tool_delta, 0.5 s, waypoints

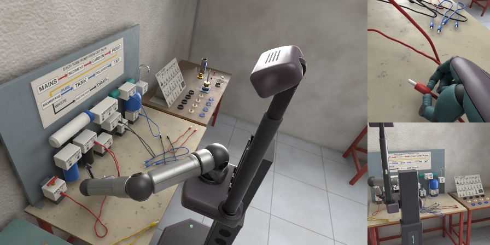R -270 1127 817, -28 87 41, 84 2 54, 1, tips 18 32 106, 19 53 108, 7 44 70, -10 40 62, -21 39 56. Base. Camera 1161, 9 62 78, 99 -14 0

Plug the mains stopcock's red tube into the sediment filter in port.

R565417397538495459499t501516492i504481487m500500494r500501495l500501496 B500500500
